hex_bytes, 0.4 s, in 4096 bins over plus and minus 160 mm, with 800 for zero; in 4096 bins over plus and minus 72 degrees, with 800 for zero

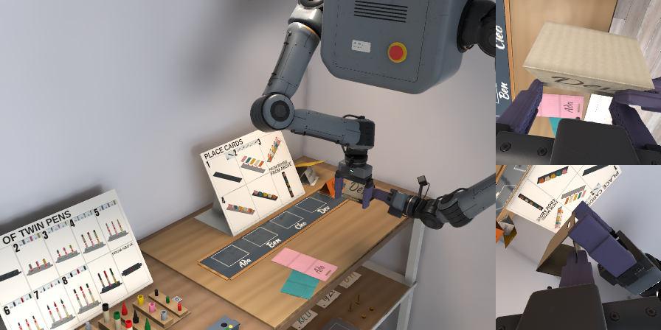R 395 784 1507, -76 0 65, -52 -60 -61, 0. L 337 810 1508, 0 100 0, 76 0 -65, 89. Base. Camera 1004, 0 42 91, 100 -1 0

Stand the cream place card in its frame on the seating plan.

8497F3800800800712FFF800800800800800800204800800800
